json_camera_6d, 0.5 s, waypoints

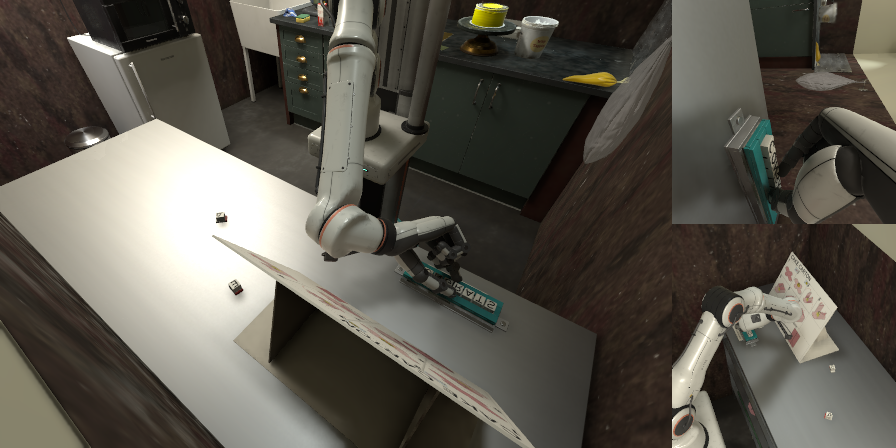R 234 117 637, 65 74 16, 56 -61 55, 7, tips 20 46 176, 22 85 177, 9 62 95, -14 59 85, -31 57 77. Base. Camera 585, 1 -69 -72
{"arm": {"position": [0.234, 0.117, 0.637], "rotation": [-0.505, 0.272, 0.819, 0.563, -0.615, 0.552], "gripper": 0.007, "thumb": [0.020, 0.046, 0.176], "index": [0.022, 0.085, 0.177], "middle": [0.009, 0.062, 0.095], "ring": [-0.014, 0.059, 0.085], "little": [-0.031, 0.057, 0.077]}, "base": [0.000, 0.000, 0.000]}

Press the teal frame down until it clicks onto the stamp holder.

{"arm": {"position": [0.235, 0.111, 0.630], "rotation": [-0.511, 0.272, 0.816, 0.564, -0.611, 0.556], "gripper": 0.011, "thumb": [0.021, 0.043, 0.177], "index": [0.021, 0.090, 0.178], "middle": [0.008, 0.062, 0.102], "ring": [-0.014, 0.058, 0.091], "little": [-0.029, 0.056, 0.081]}, "base": [0.000, 0.000, 0.000]}
